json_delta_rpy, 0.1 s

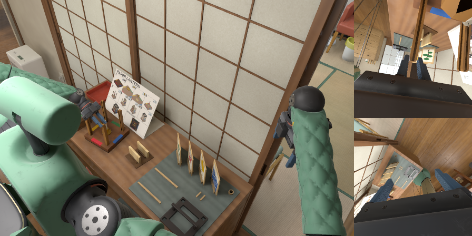R 618 -479 681, 0 0 -100, -67 -75 0, 110. L 483 430 219, 14 -79 -59, 98 17 0, 22. Camera -52 -600 1392, 53 46 -71, 69 -73 4

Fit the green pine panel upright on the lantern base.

{"left": {"position": {"x": 5.9, "y": -8.7, "z": 10.1}, "rotation": {"roll": 1.8, "pitch": -0.7, "yaw": -1.3}}}
